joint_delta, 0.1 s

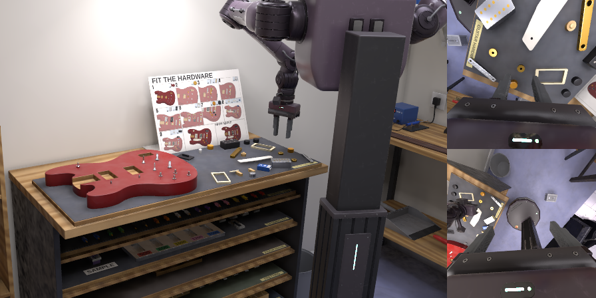R joints 158 53 -121 141 -77 44 -157, 306 -193 438, 0 1 -100, -51 -86 -1, 110. L joints 91 10 -126 88 -55 2 124, 447 42 98, -1 1 -100, 70 72 0, 41. Torso joints 915. Base. Camera -1466 696 714, 92 -21 -32, -20 -98 5

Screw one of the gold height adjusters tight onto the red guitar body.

R497501499503503496503500 L454478478449536485483493 T503
